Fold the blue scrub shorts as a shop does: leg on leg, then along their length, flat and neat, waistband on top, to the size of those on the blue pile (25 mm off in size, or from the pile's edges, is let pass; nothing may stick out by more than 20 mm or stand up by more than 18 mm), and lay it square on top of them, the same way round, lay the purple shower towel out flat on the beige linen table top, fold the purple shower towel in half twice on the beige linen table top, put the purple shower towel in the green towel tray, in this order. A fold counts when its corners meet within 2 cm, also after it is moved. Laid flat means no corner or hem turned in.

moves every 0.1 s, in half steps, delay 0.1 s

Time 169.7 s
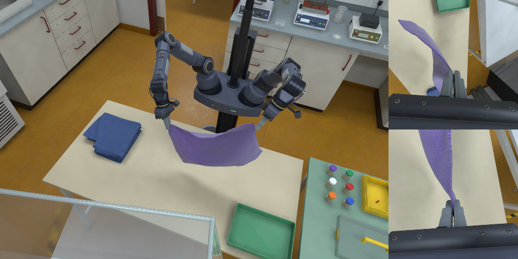C550 R477772477519592466455477414003e471709575 L575721435455587481454459421002e623702515

R458474488505498517500 L490552487515492515500
R459474487505498517500 L487552486516490517500
R459474487506498519500 L485556487516490517500
R466474487505498517500 L486554489515492515500
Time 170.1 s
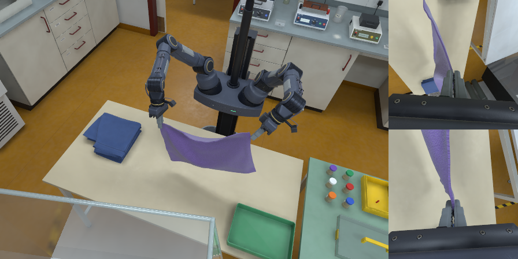C550 R468767474506595470459475412003e473710569 L572733432446583489464465413002e625706511

R466474487505498515500 L484552489515492513500
R468478488505496515500 L483548492514492511500
R474482490505498515500 L484542494512492512500
R478482490504498514500 L486538493511492510500
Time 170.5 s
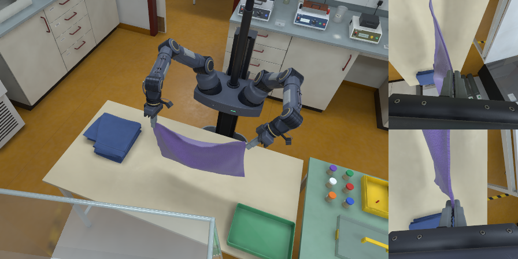C550 R460762470495597475464475410003e476712563 L569745429438578494473472408002e627710507

R481482491502498510500 L489532494510494509500
R484486494502498510500 L488528497508494508500
R488488497501498508500 L488524499505494507500
R490490498501500506500 L494518501504496505500
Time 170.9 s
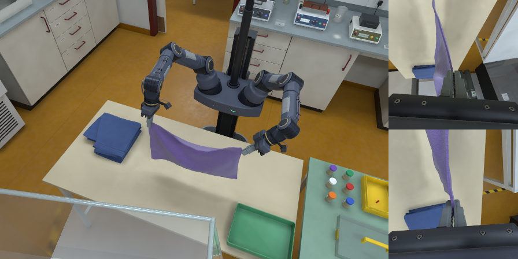C550 R455758468487597477467474409003e479714558 L565753427433574497480478405002e627714504

R492492497501500506500 L496514500504498505500
R497494497 L496510500503498503500
R498496501 L498506501503498501500
hold
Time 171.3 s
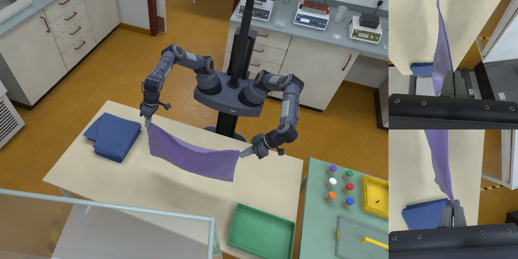C550 R454757467483596478469474409003e481715555 L564757426430572498482480404002e628715503

hold
hold
hold
hold
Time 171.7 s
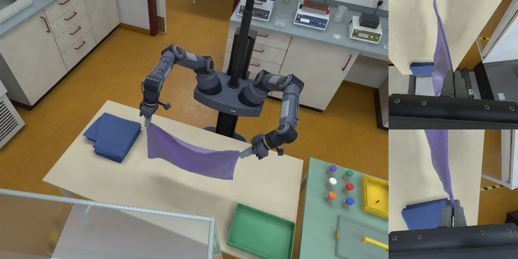C550 R453757467483596478469474409003e481715555 L564757426430572498483481403002e628716503

hold
hold
hold
R501498502
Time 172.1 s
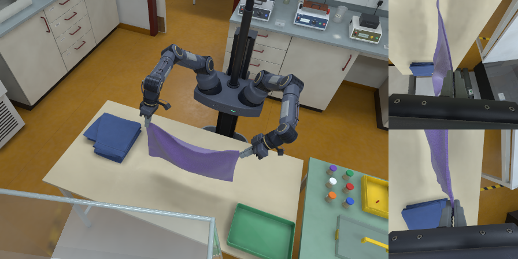C550 R453757467483596478468474409003e481715555 L564757426430572498483481403002e628716503

hold
hold
hold
hold
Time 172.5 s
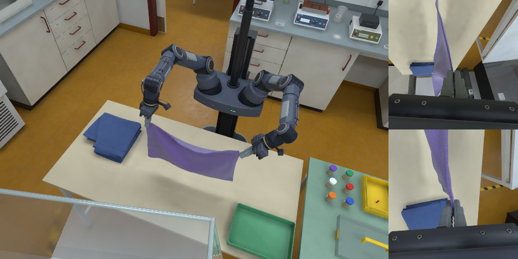C550 R453757467483596478468474409003e481715555 L564757426430572498483481403002e628716503

hold
hold
hold
hold
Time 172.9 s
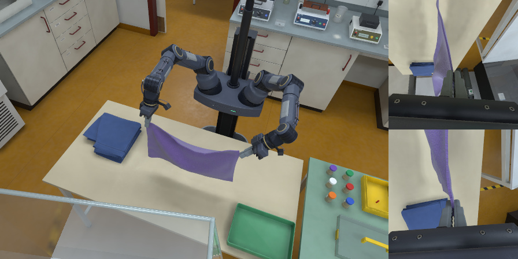C550 R453757467483596478468474409003e481715555 L564757426430572498483481403002e628716503

hold
hold
hold
hold
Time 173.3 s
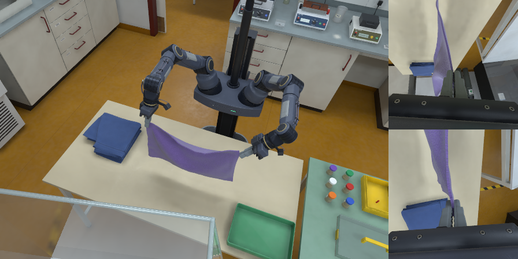C550 R453757467483596478468474409003e481715555 L564757426430572498483481403002e628716503

hold
hold
hold
hold
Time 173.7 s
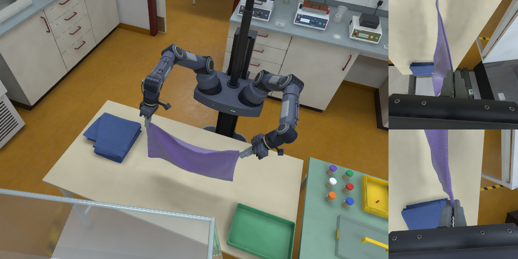C550 R453757467483596478468474409003e481715555 L564757426430572498483481403002e628716503

hold
hold
hold
hold
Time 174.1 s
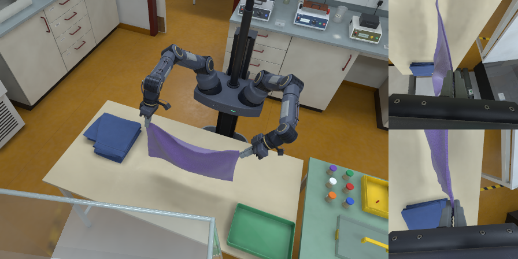C550 R453757467483596478468474409003e481715555 L564757426430572498483481403002e628716503

hold
hold
hold
hold
B503497500
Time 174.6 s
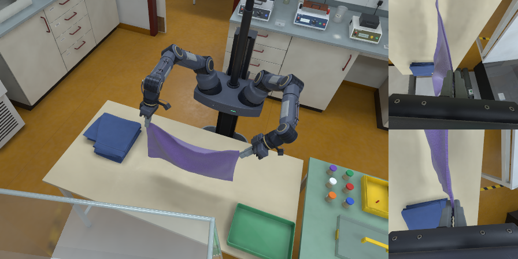C550 R453757467483596478468474409003e481715555 L564757426430572498483481403002e628716503

B511490500
B520481500
B524477500
B519481500
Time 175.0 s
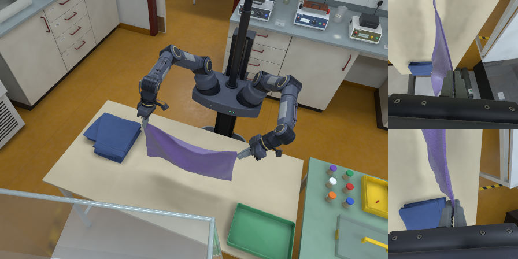C550 R449756464483596478469474409003e475715552 L559757424430572498483481403002e622716500

B508492500
R513488510499498503500
hold
hold
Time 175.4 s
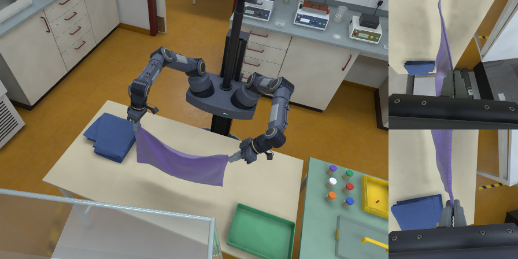C550 R441757461483596478469474409003e469714550 L552757421431572498483481403002e616715497

hold
hold
hold
R502496505
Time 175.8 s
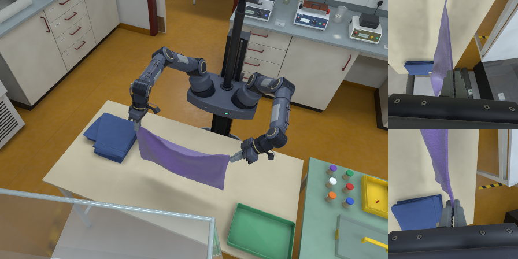C550 R441757461483596479469474408003e469715549 L552757420431572498483481403002e616716497

hold
hold
R500500500 L500500500
R501502497 L501502497
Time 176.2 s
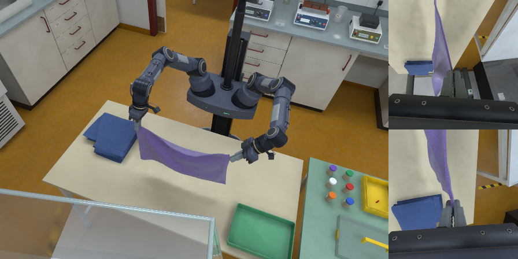C550 R442757461483596478469474409003e469715549 L552757420430572498483481403002e616716497

R499506494498500501500 L501506493498500501500
R500510489496500502500 L503510488496500502500
R498516486495500502500 L503516481495500502500
R498518481495500502500 L503518477495500502500
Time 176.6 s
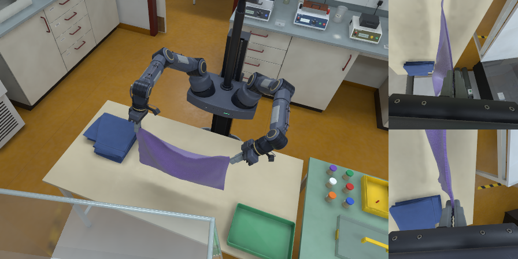C550 R441759459483596477469473409003e469716548 L552759418430572497483480404002e615718496

R497522477495500502500 L503522472495500502500
R497524473495500502500 L504524470495500502500
R498522475495500502500 L505522472495498502500
R497520479495500502500 L505518476495498502500
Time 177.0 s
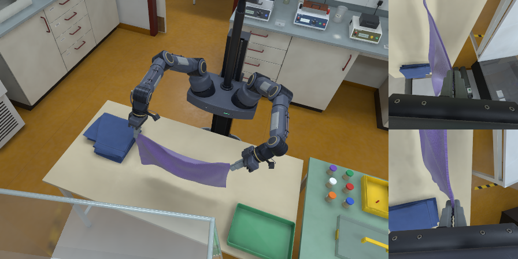C550 R441764453481595474469469410003e469719545 L553764412429570495483475405002e614724491

R497514484494500501500 L503514481495500502500
R499512487 L501512487495500502500
R500508491496500502500 L500508491
R501502497 L503502497
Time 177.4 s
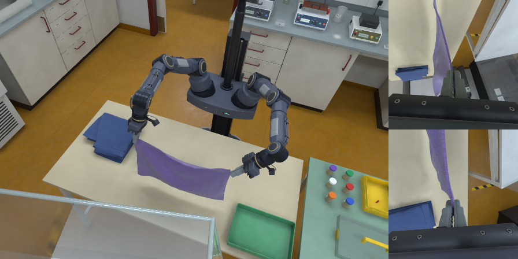C550 R440768449481594471469466411003e469722542 L553768407428569492483472406002e613729489

R501498502 L503500501
hold
hold
hold
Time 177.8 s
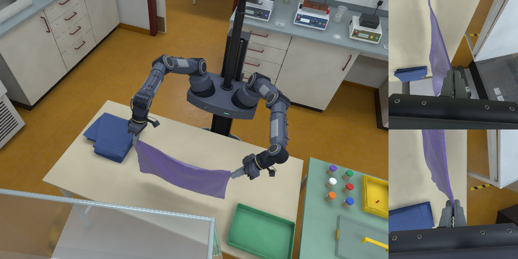C550 R440768448480593470469465411003e469722542 L554768406428568492484471406002e612730488

hold
L500498504
R500498504
hold
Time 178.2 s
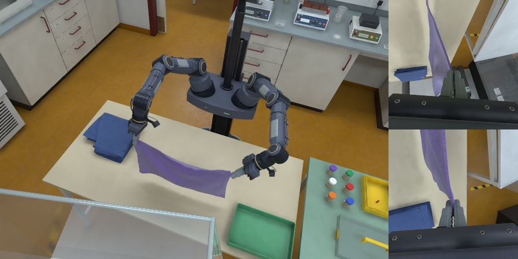C550 R440768448480593470469465411003e470722542 L553768406428568492484471406002e612730488

R500498504 L500498504
hold
hold
R502500505
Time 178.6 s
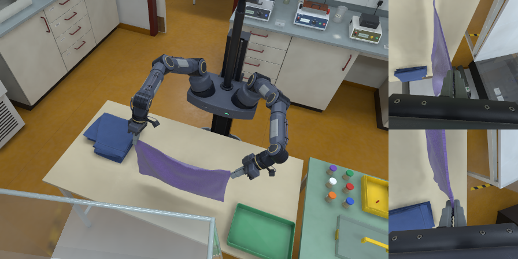C550 R440768448480593470469465411003e469722542 L553768406428568492484471406002e612730488

R503502507 L501502506
R502504510499500498500 L503504512
R504506514501500497500 L505508517502500499500
R506510519 L508510518
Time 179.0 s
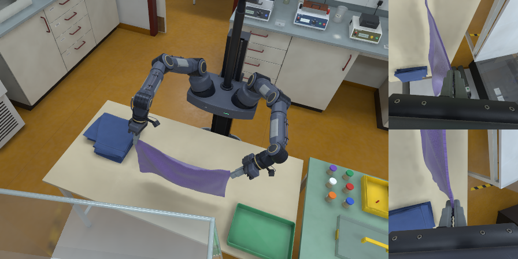C550 R440769449480593470469465411003e469721544 L553769407428568492484471406002e613729489

R508514523501500497500 L510514522502500499500
R510516528503500497500 L510514528502500499500
R512518532503498497500 L511518535504500498500
R512520538502498495500 L514520537504500498500
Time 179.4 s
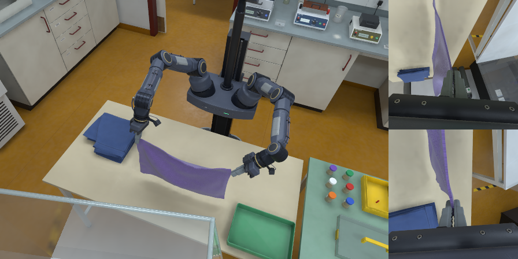C550 R442772454482594472468467411003e466718548 L555772411428569493483473405002e617724491

R516522541502500495500 L516520541504500498500
R516520547500500496500 L516520547
R517518549 L518520551
R518516551499500498500 L519518553
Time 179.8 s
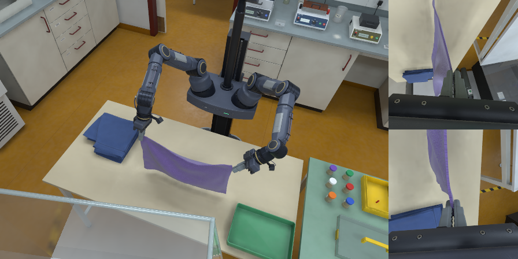C550 R445777462485595473468469410003e464714556 L558777420429570495483475405002e623718496

R520516555499500498500 L522518554
R519516553498500496500 L522516554
R519516553 L520518555
R518518551499498498500e495486537 L517518554
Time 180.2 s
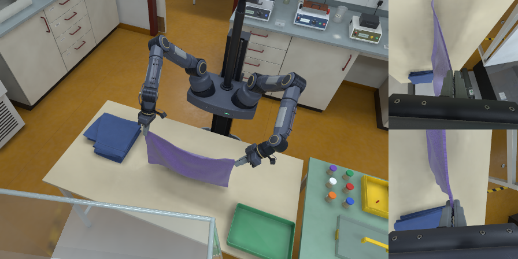C550 R449781473487595472467469411003e463707566 L563781431429570494483475405002e630712503

R517520549499498498500 L517520549499500498500
R517522549497500497500 L519522548497500499500
R516522547 L518524547496500500500
R516524546496500500500 L518524545496500500500
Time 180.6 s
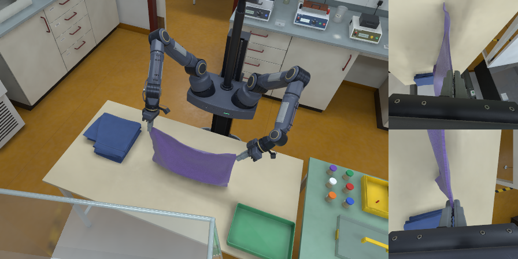C550 R453786484489595470467468411003e463703575 L567786442429570494483474405002e635707510

R515528544496498500500 L515526544496500500500
R515528544496498500500 L515526544496500500500
R514526542496500500500 L515528539496500500500
R514526537496500500500 L513526536496500500500
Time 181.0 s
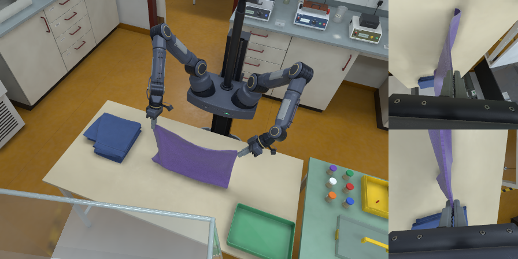C550 R457792493489594467467466412003e465700582 L570792451429570491483471406002e639705514

R512522532496500500500 L512522532
R509520526 L509520526497500499500
R508516523497500499500 L507516521
R505514517 L507512516498498501500
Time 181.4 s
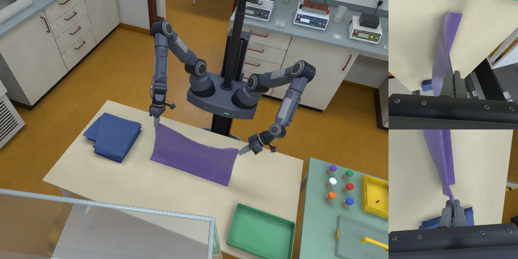C550 R459798500489593465467463413003e466698585 L573798458430570490482468407002e642705516

R505510515 L506510515498498501500
R504506509498500501500 L502506510498500501500
R501504508 L501504506
L502502504
